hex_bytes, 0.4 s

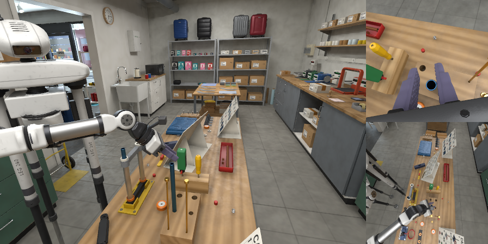R -45 363 619, 67 72 19, 27 0 -96, 24. Base. Camera 685, -1 35 94, 100 3 0

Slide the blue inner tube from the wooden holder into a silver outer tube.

7F37DD8087FB8067E1C89800800800
